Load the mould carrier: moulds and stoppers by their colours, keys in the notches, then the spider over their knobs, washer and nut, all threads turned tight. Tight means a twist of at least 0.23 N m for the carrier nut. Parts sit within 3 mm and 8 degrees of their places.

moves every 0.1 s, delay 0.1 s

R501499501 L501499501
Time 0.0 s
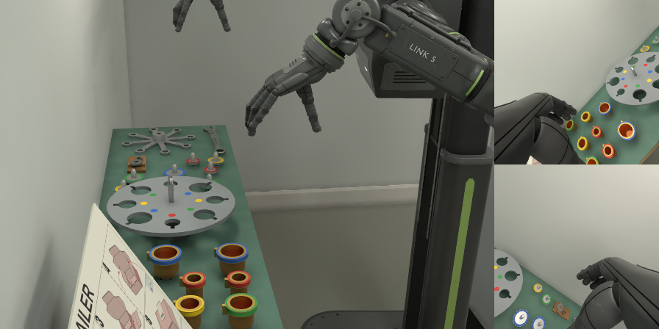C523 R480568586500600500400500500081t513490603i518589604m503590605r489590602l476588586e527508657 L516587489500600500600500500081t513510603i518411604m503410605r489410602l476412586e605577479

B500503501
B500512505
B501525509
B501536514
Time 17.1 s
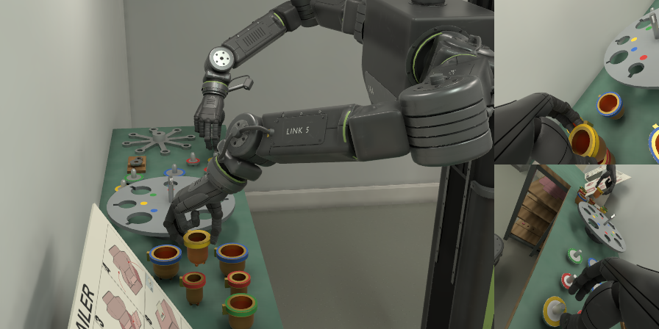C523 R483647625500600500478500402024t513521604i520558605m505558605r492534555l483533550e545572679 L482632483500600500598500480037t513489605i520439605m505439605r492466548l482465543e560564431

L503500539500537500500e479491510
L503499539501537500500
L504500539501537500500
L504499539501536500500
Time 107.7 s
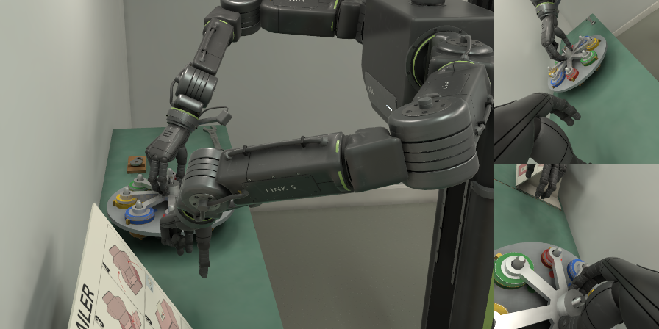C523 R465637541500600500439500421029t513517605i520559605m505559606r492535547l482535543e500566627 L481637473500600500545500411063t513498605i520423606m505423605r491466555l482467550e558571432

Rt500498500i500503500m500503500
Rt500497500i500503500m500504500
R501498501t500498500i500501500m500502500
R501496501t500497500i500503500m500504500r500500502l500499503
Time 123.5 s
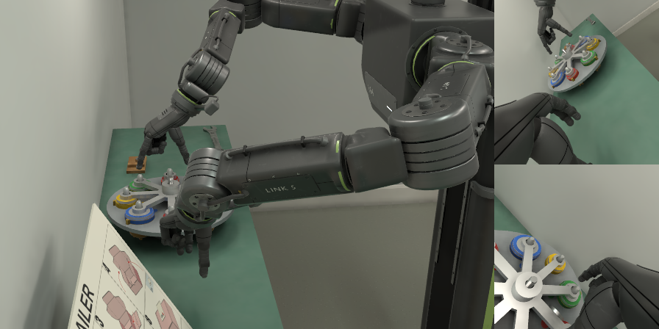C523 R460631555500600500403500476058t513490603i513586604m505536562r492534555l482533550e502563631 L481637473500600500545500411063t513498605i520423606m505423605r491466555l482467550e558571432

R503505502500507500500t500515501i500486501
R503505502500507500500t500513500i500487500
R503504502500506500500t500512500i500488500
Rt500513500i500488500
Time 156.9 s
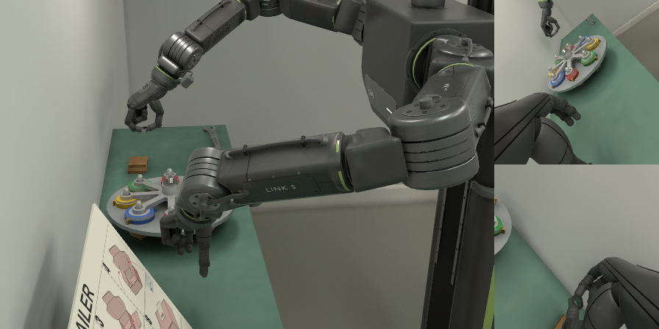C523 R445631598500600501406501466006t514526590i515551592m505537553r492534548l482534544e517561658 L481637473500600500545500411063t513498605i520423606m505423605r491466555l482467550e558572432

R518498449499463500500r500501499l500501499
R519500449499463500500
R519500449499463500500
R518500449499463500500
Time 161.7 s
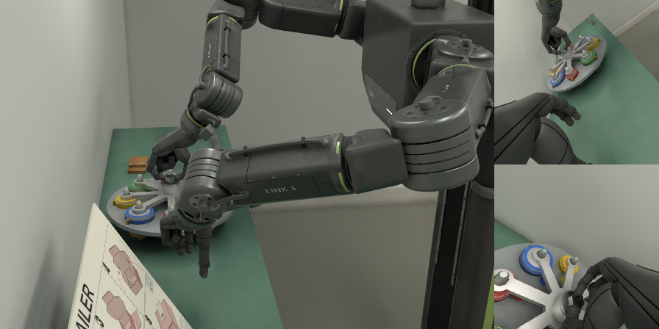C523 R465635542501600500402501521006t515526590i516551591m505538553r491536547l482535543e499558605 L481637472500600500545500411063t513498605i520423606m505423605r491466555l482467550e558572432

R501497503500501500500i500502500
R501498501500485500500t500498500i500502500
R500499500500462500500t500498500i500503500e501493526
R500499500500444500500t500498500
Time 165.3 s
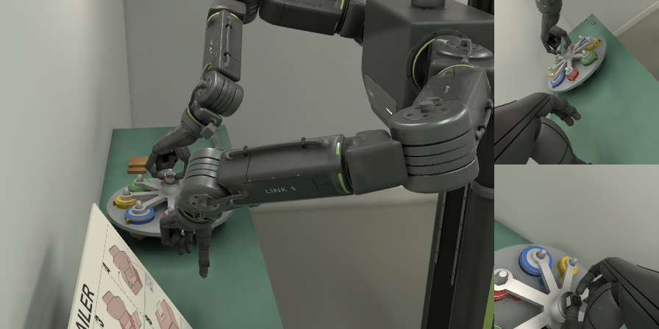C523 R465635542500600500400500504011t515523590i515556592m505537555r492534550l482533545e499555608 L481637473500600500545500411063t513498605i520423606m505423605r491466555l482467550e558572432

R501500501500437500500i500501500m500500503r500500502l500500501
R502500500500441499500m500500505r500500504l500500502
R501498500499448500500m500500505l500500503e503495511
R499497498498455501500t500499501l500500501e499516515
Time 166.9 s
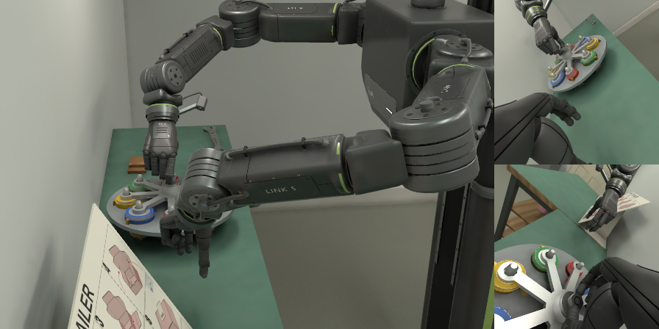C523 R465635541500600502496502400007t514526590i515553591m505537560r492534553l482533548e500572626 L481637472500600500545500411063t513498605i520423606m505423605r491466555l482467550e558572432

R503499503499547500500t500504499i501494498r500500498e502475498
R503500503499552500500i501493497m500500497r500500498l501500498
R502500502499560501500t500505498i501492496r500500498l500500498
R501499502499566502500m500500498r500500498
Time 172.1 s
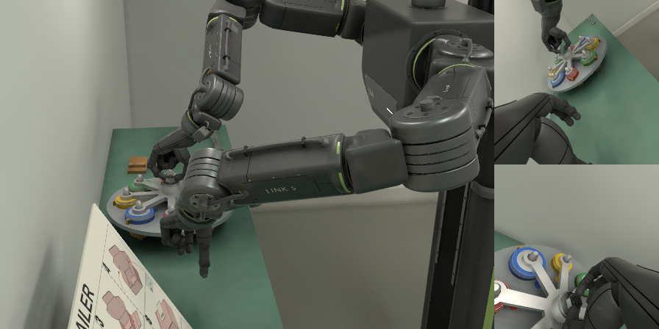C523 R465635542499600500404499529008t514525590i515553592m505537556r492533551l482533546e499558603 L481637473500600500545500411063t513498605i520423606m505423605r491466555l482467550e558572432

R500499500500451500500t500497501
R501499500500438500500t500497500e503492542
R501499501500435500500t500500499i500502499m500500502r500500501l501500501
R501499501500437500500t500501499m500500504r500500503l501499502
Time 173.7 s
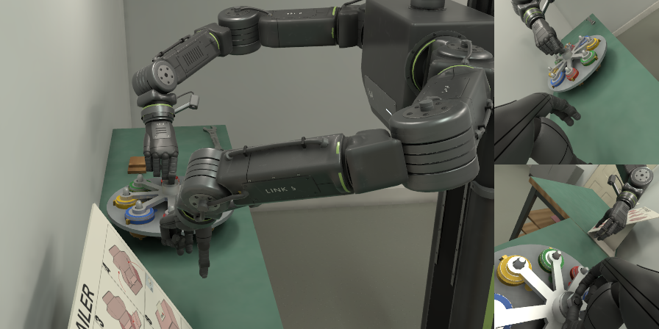C523 R465635541500600500519500402007t514525591i515553592m505536563r492533556l482532550e499577623 L481637473500600500545500411063t513498605i520423606m505423605r491466555l482467550e558572432

R500500502500549501500t501503499i501496498m500500498r500501499l500501499
R501499503499555501500t501506497i501493496m500500497r500500497l501500498
R502499503498554500500t501507498l501500498e502476505
R503499502499555500500m500500497r500500498l501500498
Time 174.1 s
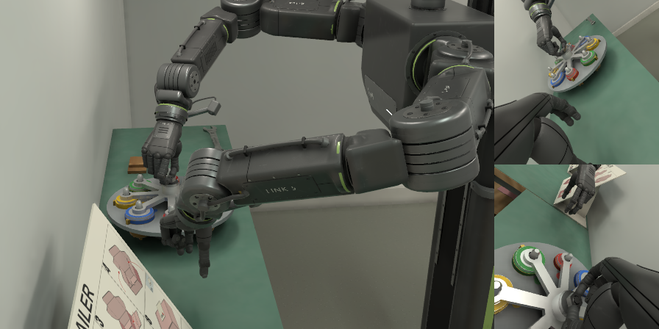C523 R464635541500600502463502407006t514526590i515553592m505537560r492534554l482533548e500568627 L481637472500600500545500411063t513498605i520423606m505423605r491466555l482467550e558572432

R502499502499559501500t501504498m500500497r500500498l501500498
R502499501499564502500r500500498l500500498
R502499501499567502500m500500497r500500498l500500498e493507465
R502498500499568502500i502492496r500500498l500500498e494490451
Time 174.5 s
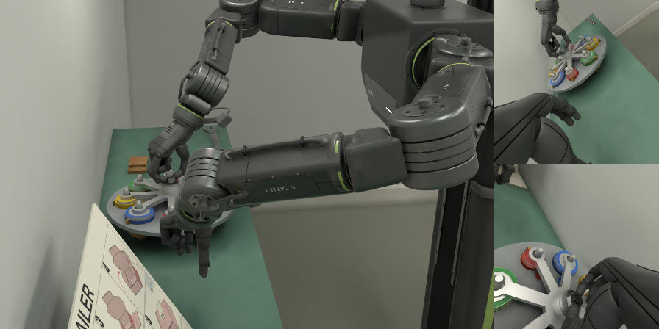C523 R465635542501600501410502456006t515526589i515553591m506537557r492533551l483533546e500567625 L481637473500600500545500411063t513498605i520423606m505423605r491466555l482467550e558571432

R502498500500567502500t500504499i501493497m500500498e497475436
R502497501500551502500t500502500i500497499m500500501e501471445
R501497501t501500500i499501500r500500501l500500501e503477465
Rt501499500i500502500e503485484
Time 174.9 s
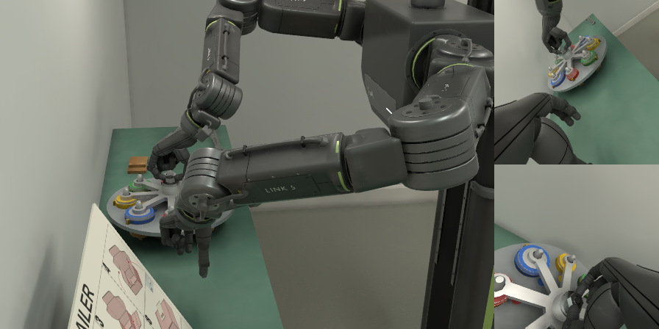C523 R465635542501600500403501526006t514526590i515552592m506537556r492533550l482533544e498562607 L481637472500600500545500411063t513498605i520423606m505423605r491466555l482467550e558572432

R500498502501500501500t501498500i500502500
R500499501501483501500t500497501i500502500
R500500501500461500500t500498500i500502499
R500500501500443500500
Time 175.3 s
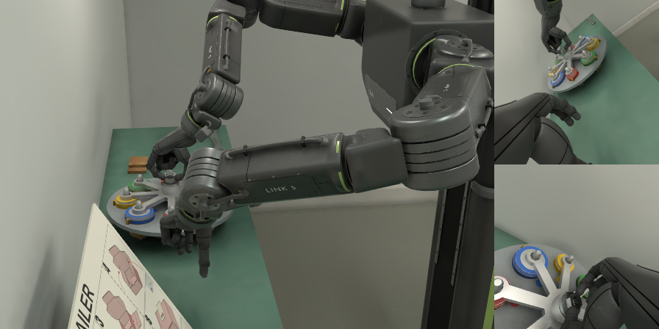C523 R465635542500600501402500518010t515523590i515555592m505537557r492533551l482533545e499557604 L481637472500600500545500411063t513498605i520423606m505423605r491466555l482467550e558572432

R500499501500435500500i500502500m500500503r500500502l500500501e504494545
R501498501500436500500m500500504r500501503l500500502
R501499501500439499500t499499500m500500504l500500503e505489521
R501499501499444499500m500500503r500500502
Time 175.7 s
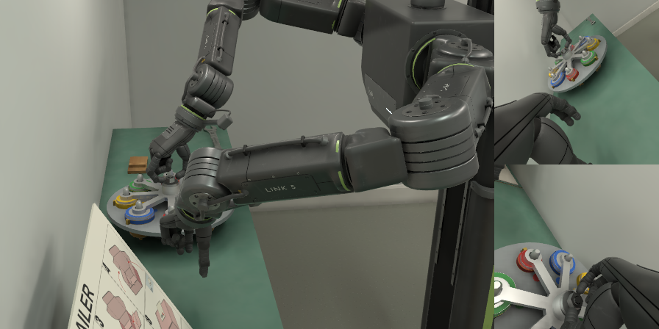C523 R465635542500600502417501445012t515522590i515557591m505537560r492534553l482533547e500556618 L481637473500600500545500411063t513498605i520423606m505423605r491466555l482467550e558572432

R499498500498451500500l500500502e501503510
R498497499498458501500r500500501e498530518
R499498499498459501500t501502500i500498500r499500501l500500501e496557521
R500499501499452500500t500501500e497570513 Le498499501
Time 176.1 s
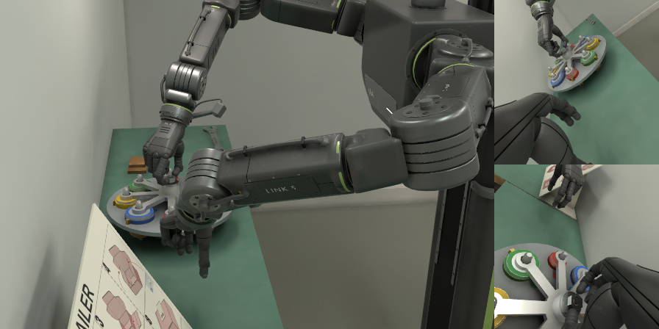C523 R465635541500600502456502410013t514522590i515557591m505536562r492534555l482533549e501556623 L481637472500600500545500411063t513498605i520423606m505423605r491466555l482467550e558572432

R501500502499445500500t500504499i500496498m500500498r500500499l500500499
R502499501498457500500t500503500i500496500m500500501r500500501l500500501
R503499500498477500500t500503501i500500501m500500501r500500501
Rt501502501r500500501
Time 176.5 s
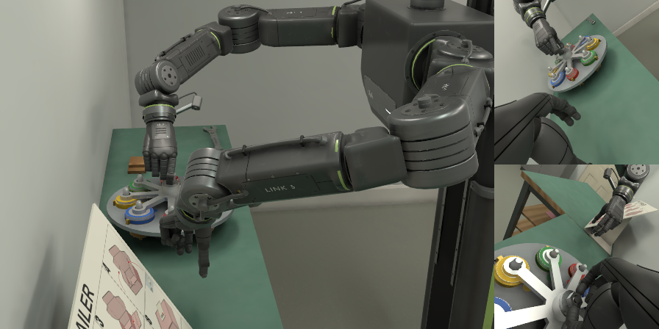C523 R465635541500600500517500401008t514525590i515554591m506536562r492534555l482533550e499577624 L481637473500600500545500411063t513498605i520423606m505423605r491466555l482467550e558571432

R502500502500502500500t500500499i500498499
R500500502500521500500t501503498i501495498m500500498r500500498l501500498
R500500501501542501500t501504498i501494497m500500497
R500499502500553501500t501503499i501496498r500500497e502459510
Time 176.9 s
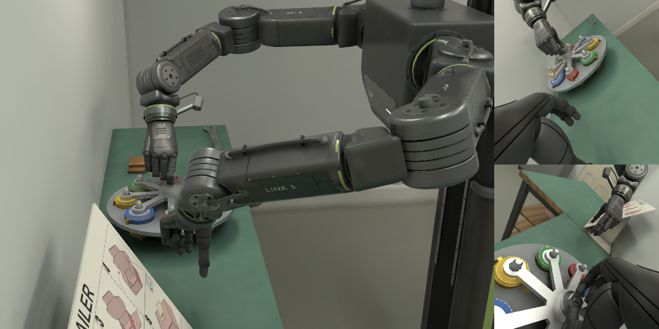C523 R465635541500600501505501400007t514526590i515553591m506536561r492534555l482533549e500577625 L481637472500600500545500411063t513498605i520423606m505423605r491466555l482467550e558571432

R502499503499553500500t500503499i500496498m500500497l501500498e502461504 Le499504501
R503499502498552500500t500504498i501495498r500500498e501482501
R503499502499555500500t500505498i501494497m500500497r500500498l500500498
R501499501499561501500r500500498l500500498
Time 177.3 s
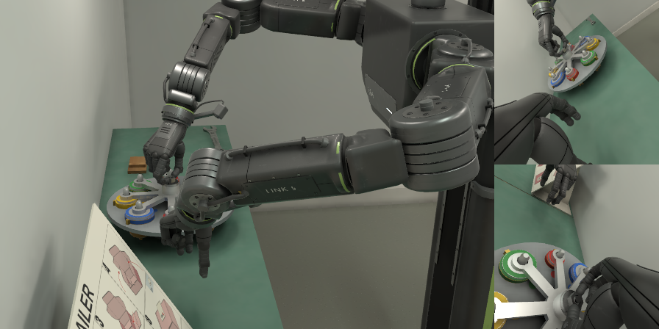C523 R465635542501600502443502418006t514527589i515554591m506537558r492533552l483533547e500565627 L481637472500600500545500411063t513498605i520423606m505423605r491466555l482467550e558572432

R501498501499565502500t501504499i501493497m500500497r500500498l500500498
R501498501499567502500t501505499i502492498r500500498l500500498e493501460
R502498501500567502500m500500498r500500498e495481443
R502499501501562501500t500504498i500495498e499470435
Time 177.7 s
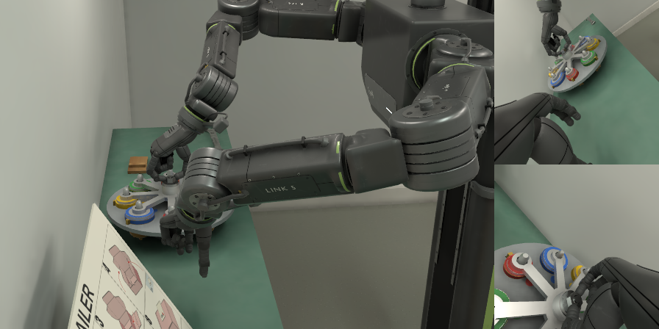C523 R465635542501600500401501483006t515526590i515553591m506537555r492533550l482533545e499568620 L481637473500600500545500411063t513498605i520423606m505423605r491466555l482467550e558572432

R502499501501542502500t500502499i499499499m500500501r500500501l500500501e502475451
R501498501t500500499i499501499e503483473
Rt500499500i500502500e502490488
R500499502500500500500t501498501i500503500e502491493
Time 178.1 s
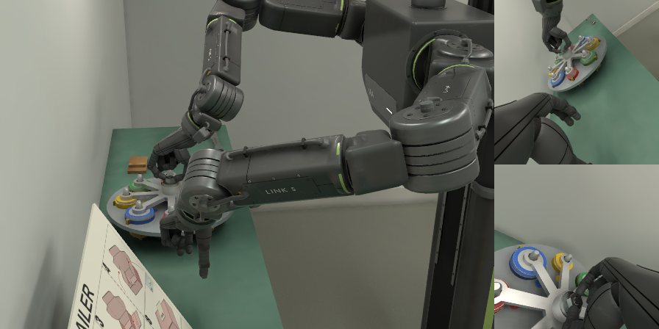C523 R465635542499600500405499530007t514525590i515554591m506537555r492533550l482533545e499559604 L481637472500600500545500411063t513498605i520423606m505423605r491466555l482467550e558572432

hold
Rt500499500
Rt500499499
R501499501
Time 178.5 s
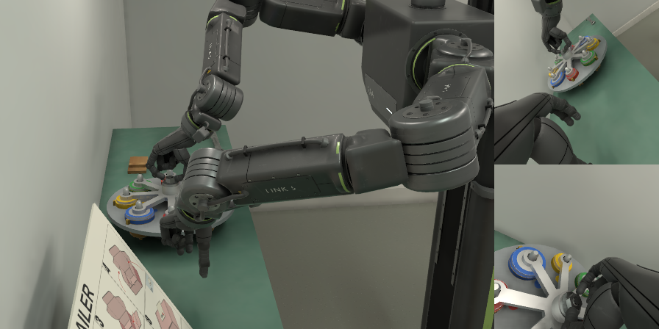C523 R465635542499600500404499529010t514523591i515556591m506537556r492533550l482533545e499556602 L481637473500600500545500411063t513498605i520423606m505423605r491466555l482467550e558572432

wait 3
Ri500501500m500500503r500500502l500500501
R501499502m500500505
Rt500499501m500500505l500500501
Rm500500504r500500502l500500501
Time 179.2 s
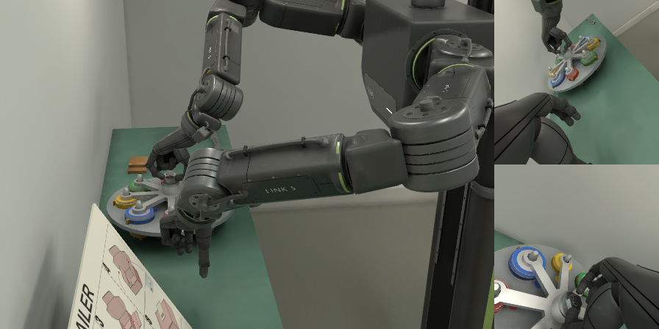C523 R465635542499600500404499529011t514523590i515557591m506536558r492533552l482533546e499556602 L481637472500600500545500411063t513498605i520423606m505423605r491466555l482467550e558572432

Rl500500501
Rr500500502l500500501
R501500501500499500500l500500501
R501500501500485499500r500501502l501500503
R501500500500463499500
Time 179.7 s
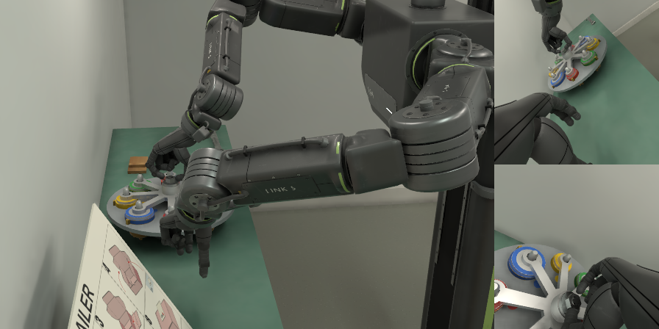C523 R465635542499600500404499529012t514522591i515557591m506536562r492533554l482533548e499556602 L481637472500600500545500411063t513498605i520423606m505423605r491466555l482467550e558572432

R500500500500445499500e501495537
R500500500500436500500
R501499500499436500500e505492535
R501499500499439500500e504498528
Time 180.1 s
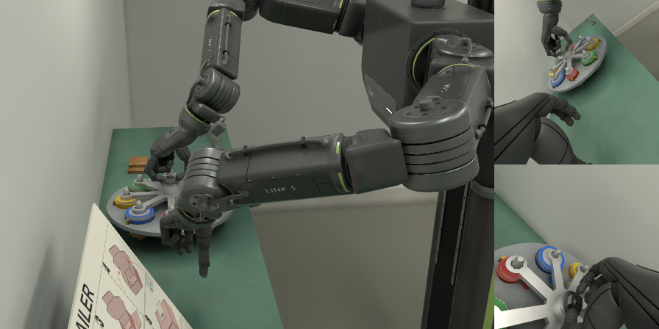C523 R465635542501600501404501474013t514522591i515557591m506536562r492534556l483533550e500555614 L481637473500600500545500411063t513498605i520423606m505423605r491466555l482467550e558572432

R501498500499443500500e503498517
R500498500499450500500e500513516
R498498499498456501500i499500501e498533519
R499498499498458500500t500502500i500498501e497555520
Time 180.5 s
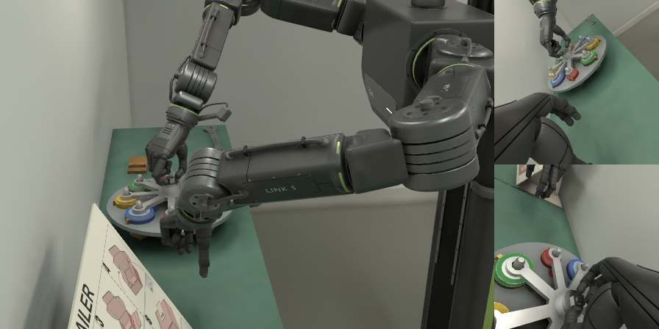C523 R465635541501600502445502417013t514522591i515557591m506536562r492534556l483533550e501554621 L481637472500600500545500411063t513498605i520423606m505423605r491466555l482467550e558572432

R500499501499452500500t500502499i500499499
R501500502499445500500t500501500i500499500
R502499501498456500500t500499500i501495500
hold
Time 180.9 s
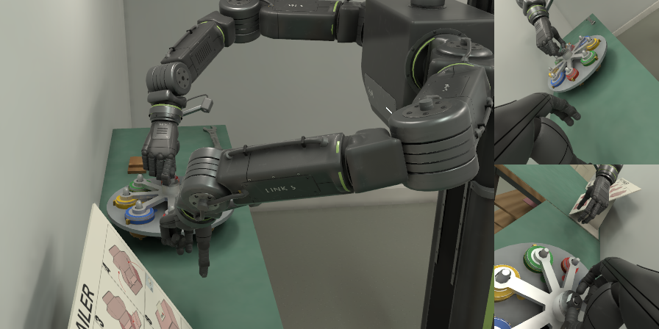C523 R464635541500600502499502400011t514523590i514556591m506536562r492534556l483533550e500573625 L481637473500600500545500411063t513498605i520423606m505423605r491466555l482467550e558572432

Rt500499500i501495500
R502500501500501500500t500501500i500499499
R501500502500519500500t500505499i500497498m500500499r500500498l500500499
R500500502501540501500t501507498i501495497m500500497l500500498e502472514 Le498500500
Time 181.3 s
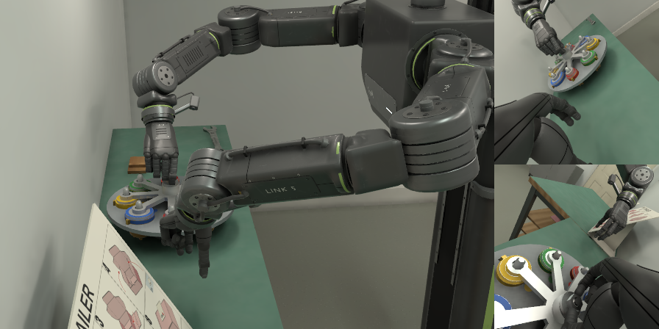C523 R465635541500600500519500402009t514522590i515552592m506536562r492534556l483533550e499577623 L481637472500600500545500411063t513498605i520423606m505423605r491466555l482467550e558572432

R500500502500551501500t500504498i500497498r500500497
R502499503499551501500i500496498m500500497l501500498
R503499503499548500500t500503499i500495498m500500497r500500498l501500498e501476498
R503499502499552500500t500504499i501494498r500500498e500499499
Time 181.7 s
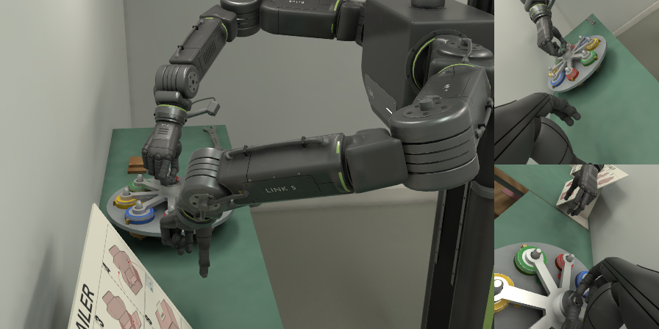C523 R464635541500600502474502404007t514525590i515552591m506536559r492534553l482533548e500565626 L481637473500600500545500411063t513498605i520423606m505423605r491466555l482467550e558572432

R502499502499560500500i502492497m500500497r500500498l500500498
R501498502499566502500t501504499i501493497r500500498l500500498
R501498501499568502500m500500497r499500498l500500498e493503462
R502498501500568502500r499500498l500500498e495485445
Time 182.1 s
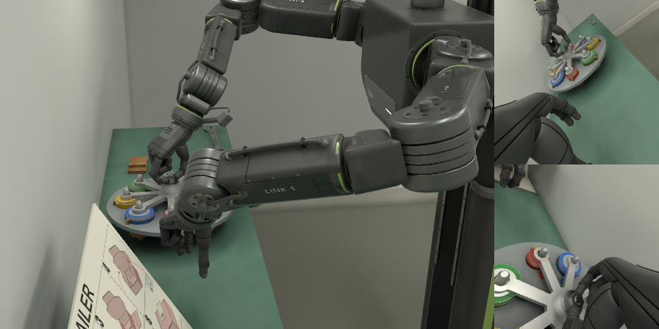C523 R465636542502600501414502449006t514526590i515552591m506537556r492534551l483533546e499566623 L481637473500600500545500411063t513498605i520423606m505423605r491466555l482467550e558572432

R502498501501566502500t501503499i501495498r500500498e500471434
R502498501501547502500t500501499i500498499m500500501r501500500l501500500e503474446
Rt500500499i500501500r500500501l500500501e504482468
R501498502t500499500i500501500r500500501l500500501
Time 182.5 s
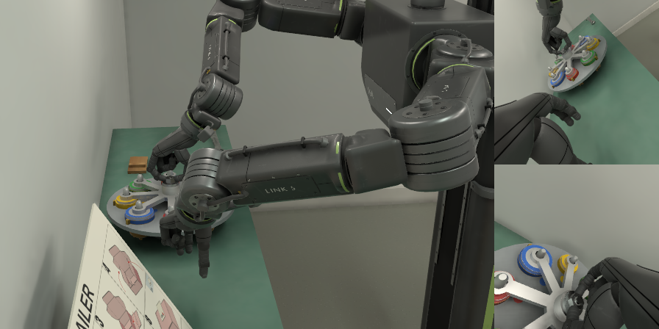C523 R465636541500600500403500524006t514525590i515552592m506536554r492534549l482533544e499559604 L481637472500600500545500411063t513498605i520423606m505423605r491466555l482467550e558572432

R501498503500498500500t500498501i500502500r500500501
R500498502500478500500t500497500i499503499
R500499501500456499500t500497500
R500499501500441500500i500503500m500500501r500500501l500500501
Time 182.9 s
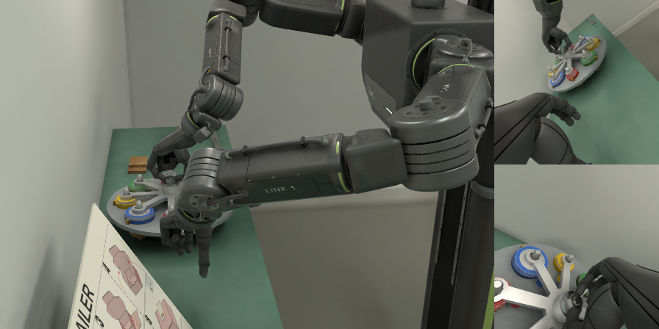C523 R465635542500600500402500522009t513523590i515554592m506537555r492534550l482533545e499556604 L481637473500600500545500411063t513498605i520423606m505423605r491466555l482467550e558572432

R501500501500435500500t501500500m500500504r500500503e503497542
R501500501500436500500t501500500m500500505r499500503l500500501
R501500501500440500500m500500505r499500503l500500501e504499526
R501499500499445500500l500500501e502503516
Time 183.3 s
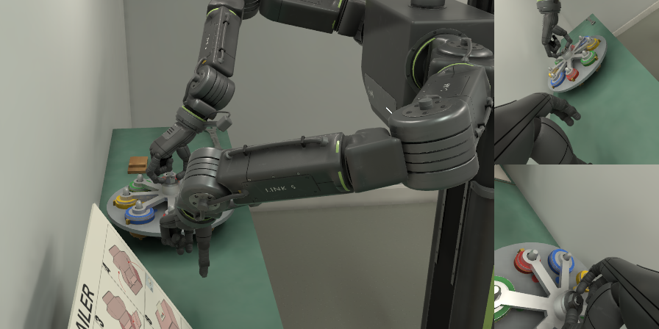C523 R465636542501600501409501458012t514522590i515557591m506536557r492533552l482533546e500554618 L481637473500600500545500411063t513498605i520423606m505423605r491466555l482467550e558572432

R500498499498451500500i499500500r500500502l500500501e499520516
R499498499498456500500l500500501e498542520
R499498500498455500500t500502501i500498500m500500501l500500503e497561517
R500500501499448500500t500503500i500497499
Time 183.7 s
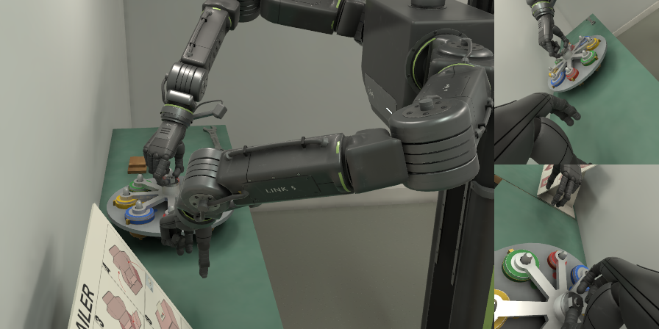C523 R465635541500600502460502408013t514522590i514558592m506536561r492533555l482533547e500560624 L481637472500600500545500411063t513498605i520423606m505423605r491466555l482467550e558572432

R501499501498448500500i500497500
R503499500498464500500t500503500i500495500
Rt500503500
R502499501500496500500t500498500i501495500
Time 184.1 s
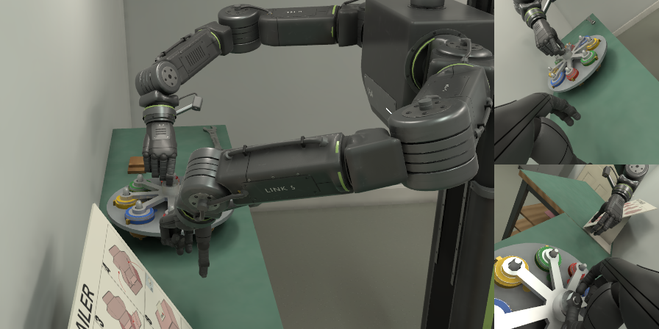C523 R464635541500600501512501401009t514524590i514555591m506536562r492533555l482533550e499577623 L481637473500600500545500411063t513498605i520423606m505423605r491466555l482467550e558572432

R501499501500507500500t500501499i500498499
R500500501501528501500t501504498i501496498m500500498r500501498l501500498e502482512
R500500502501546501500t501505498i500497498m500500497r500500497
R501499503500553501500t501503499i500499499e502453506
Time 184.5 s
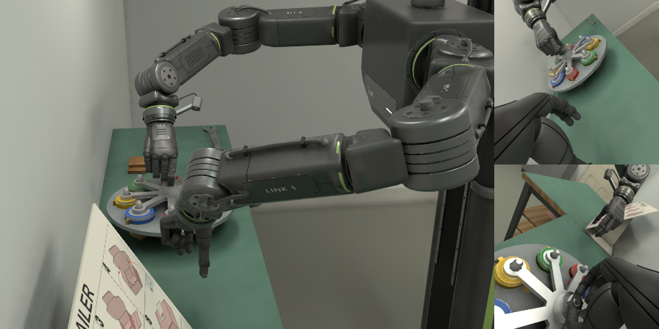C523 R465635541500600501508501400008t514524590i515552591m506536562r492534555l482533549e500576624 L481637472500600500545500411063t513498605i520423606m505423605r491466555l482467550e558572432

R502499503498551500500i500498499m500500497r500500498l500500498e502463501
R503500502499551500500t501504499i501496498r500500498e501488500
R502500501499557500500m500500497r500500498l500500498
R501499501499564501500t501504498i501494497r500500498l501501498
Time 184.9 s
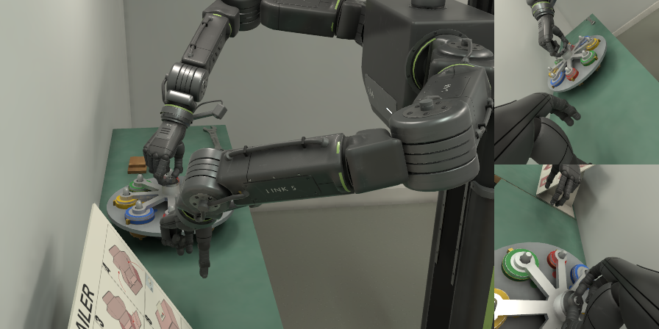C523 R465636541500600502454502411007t514525590i515553591m506536558r492534552l482533547e500563626 L481637472500600500545500411063t513498605i520423606m505423605r491466555l482467550e558572432

R501498502499568502500t501505498i501493497m500500497r500500498e494508471
R501499501499568502500r500500498l500501498e493497453
R502499501500568501500t500505498r500501498e497478440 Le498501502
R502498501501557501500t500503499i500496499r500500499e501472440
